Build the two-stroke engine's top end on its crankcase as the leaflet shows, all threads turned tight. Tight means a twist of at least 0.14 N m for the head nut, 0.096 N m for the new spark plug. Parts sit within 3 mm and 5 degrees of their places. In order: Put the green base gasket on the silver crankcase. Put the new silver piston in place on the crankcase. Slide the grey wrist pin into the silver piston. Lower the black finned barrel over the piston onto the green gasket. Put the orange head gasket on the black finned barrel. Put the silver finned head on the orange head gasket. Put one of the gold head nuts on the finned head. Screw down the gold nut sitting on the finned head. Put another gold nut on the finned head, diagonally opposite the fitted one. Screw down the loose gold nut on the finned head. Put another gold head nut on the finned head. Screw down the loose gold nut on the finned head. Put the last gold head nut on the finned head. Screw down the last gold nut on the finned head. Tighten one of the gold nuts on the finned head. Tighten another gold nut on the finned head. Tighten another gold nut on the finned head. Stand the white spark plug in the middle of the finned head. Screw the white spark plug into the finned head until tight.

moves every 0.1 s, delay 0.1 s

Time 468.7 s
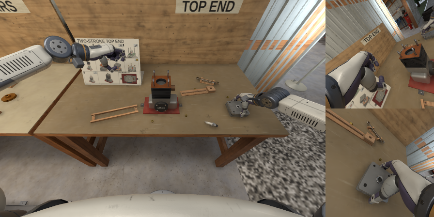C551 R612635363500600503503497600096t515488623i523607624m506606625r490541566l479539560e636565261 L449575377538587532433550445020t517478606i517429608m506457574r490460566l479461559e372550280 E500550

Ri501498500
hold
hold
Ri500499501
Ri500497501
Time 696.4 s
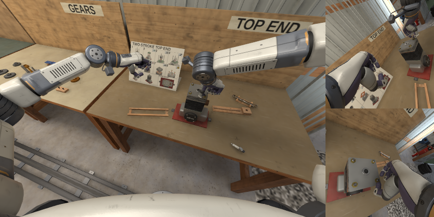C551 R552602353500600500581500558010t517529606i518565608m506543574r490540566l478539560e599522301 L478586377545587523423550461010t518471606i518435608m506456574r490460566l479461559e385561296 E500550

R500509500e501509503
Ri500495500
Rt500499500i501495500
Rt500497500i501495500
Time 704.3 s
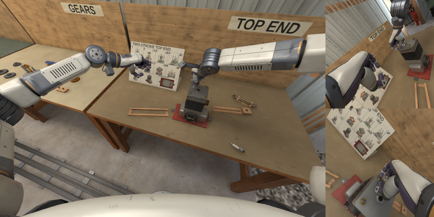C551 R541605376500600500519500598001t516535606i519558609m507543568r490540560l479540554e597527304 L478586377545587522423550461010t518471606i518435608m506456574r490460566l479461559e385562296 E500550

R500501499500532500500m500500497r500501497l500501498
R501501499500530500500
R501501499500530500500
R500501499500530499500t505518489m500501498r499501499l500501499e474501511
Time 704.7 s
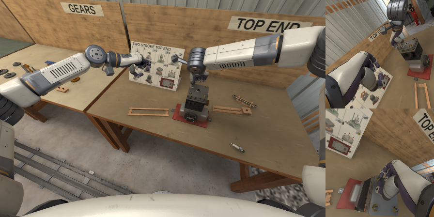C551 R541605376499600500560500580001t515535606i518558609m507543564r490541557l479541552e587526309 L478586377545587522423550461010t518471606i518435608m506456574r490460566l479461559e385561296 E500550

R500501500499528499500
R499501501499519500500
Rt505514492i503486491r500501499
R499501502500502500500t502505498i501495498r501500500
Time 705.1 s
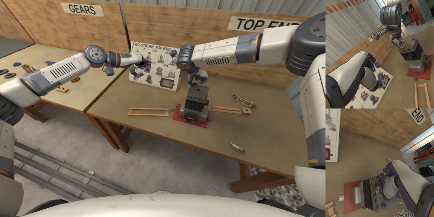C551 R541605376500600500583500556001t514535607i518557608m507544563r490542556l478542551e581527312 L478586377545587523423550461010t518471606i518435608m506456574r490460566l479461559e385562296 E500550

Rt501499500i500501500m500500501
Rt500497500i499504500r500499500
Rt501494500i499506500
Rt502492500i499510500m500499505r499499504l500499501
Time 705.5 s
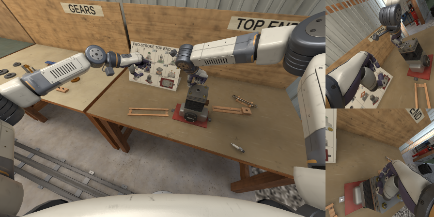C551 R541605376500600500583500555005t514532606i518559608m507544564r490541556l478542551e580527312 L478586377545587523423550461010t518471606i518435608m506456574r490460566l479461559e385562296 E500550

R500500500i499507500m500499507l501498505
Rt502499500m500499507r500500507l500499504
R500500499500499500500m500500506r500500505l500499502
R500499500500495500500r500500504l500500502
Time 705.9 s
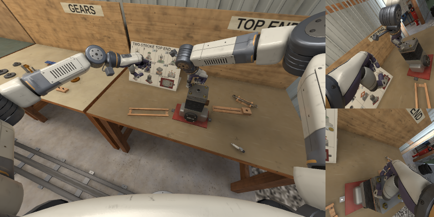C551 R541605376500600500583500556014t516526607i517567608m507543570r490540561l479540555e580527312 L478586377545587522423550461010t518471606i518435608m506456574r490460566l479461559e385562296 E500550

R500499501500492500500
R501498501500490501500r500500502
R501498500500490501500i500499500l500500502
R501498500500490500500
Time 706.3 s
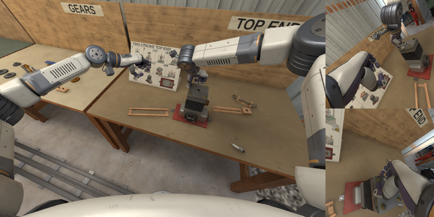C551 R541605376500600500576500565013t517527606i517567608m507543574r490540565l478540557e584526311 L478586377545587522423550461010t518471606i518435608m506456574r490460566l479461559e385562296 E500550

R500498500500491500500
R499499500500494500500l501500501
hold
R500500500
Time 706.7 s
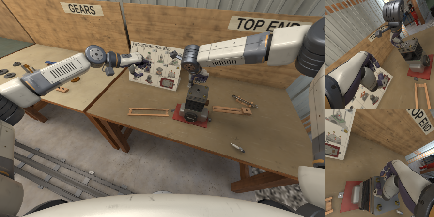C551 R541604376500600500569500572012t517528606i517566608m507543574r490540566l478540559e586526310 L478586377545587522423550461010t518471606i518435608m506456574r490460566l479461559e385562296 E500550

Rl500499501
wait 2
R500492500499500499500t500499500i500501500e496493499 L506502502500501500500
R501485498498500498500 L513504504500502500500
R511481487496500496500 L526507509500503500500
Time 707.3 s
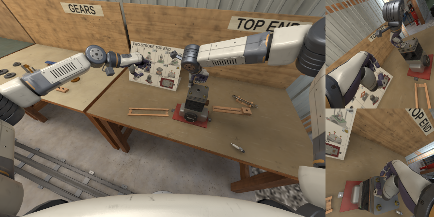C551 R541602376501600499569500572013t517527606i517567608m507543574r490540566l479539560e585524309 L480586377545587522422550462010t518471606i518435608m506456574r490460566l479461559e387562298 E500550

R524484473494499494500 L537509513500504500500e529505522
R537490460493499493500 L544511514500504500500e535504525
R544497452493500493500e538494477 L543511513500504500500e535505522
R545500449493500493500e543503475 L532508510501503500500
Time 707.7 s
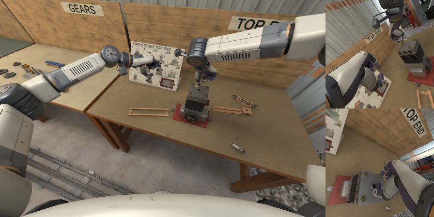C551 R552596363509599491568500573014t517527606i517567608m507543574r490540566l479539560e596519301 L494590382546587519420550466010t518471606i518435608m506456574r490460566l479461559e400564307 E500550

R544501449493500493500e541504472 L520505507501502500500
R543504449492500492500e537503471
R542509450492500492500e533504471 L502501501
R540522453492499492500e530514477 L499499500
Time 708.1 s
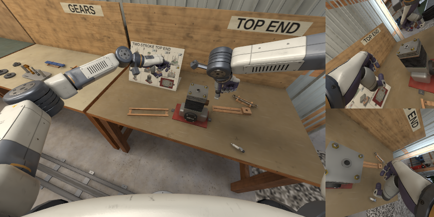C551 R571597342519596482568500573014t517527606i517567608m507543574r490540566l479539560e612521290 L502592385547587519419550468010t518471606i518435608m506456574r490460566l479461559e405566309 E500550

R537537458492499491500e526527486
R530549466492500492500e517535497
R524557473492500492500e512540503
R521562476493500492500i500500499e506543507
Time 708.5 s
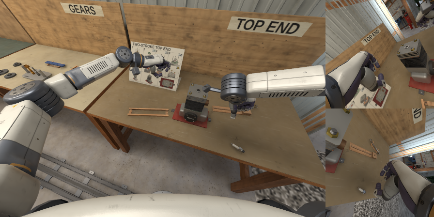C551 R585613326530591472568500574014t517527606i517567608m507543574r490540566l479539560e620534287 L502592385546587519419550468010t518471606i518435608m506456574r490460566l479461559e405566310 E500550

R520562477493500492500e504543507
R518558478494499493500e502543505
R516552481495499494500e501538504
R512539486496500496500e498527503
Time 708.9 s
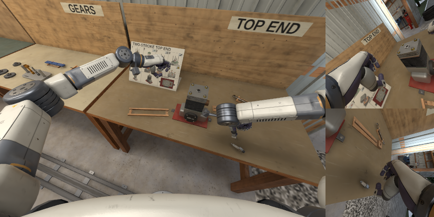C551 R594637316540584464567500574014t517527606i517567607m507543574r490540566l479539560e621551289 L502592385547587519419550468010t518471606i518435608m506456574r490460566l479461559e405566309 E500550

R508524491498500497500e500518500
R503510496499500499500e501510498
R501503499
hold
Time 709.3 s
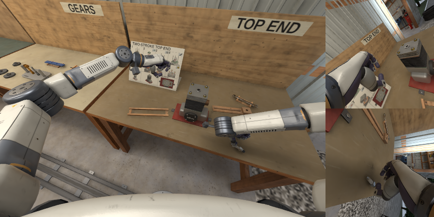C551 R597646313543582461567500574014t517527606i517567607m507543574r490540566l479539560e621556289 L502592385546587519419550468010t518471606i518435608m506456574r490460566l479461559e405565309 E500550

hold
hold
R501505499
R502511498500499500500
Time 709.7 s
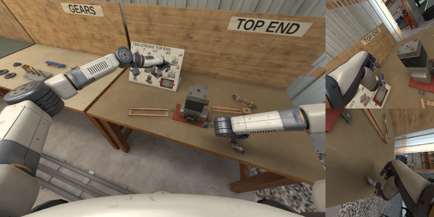C551 R597647313542582461567500574014t517527606i517567607m507543574r490540566l479539560e621556289 L502593385547587519419550468010t518471606i518435608m506456574r490460566l479461559e405566309 E500550

R503516497e501512498
R504518497e502518495
R504517497
R503514497
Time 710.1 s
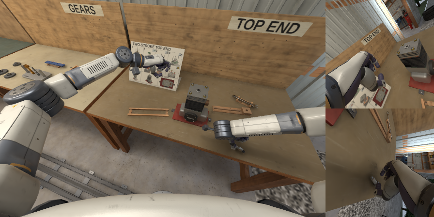C551 R598652312543582461567500575014t517527606i517567607m507543574r490540566l479539560e621560288 L502592385547586519419550468010t518471606i518435608m506456574r490460566l479461559e405565309 E500550

R502511497
R502509498
R502506499
hold
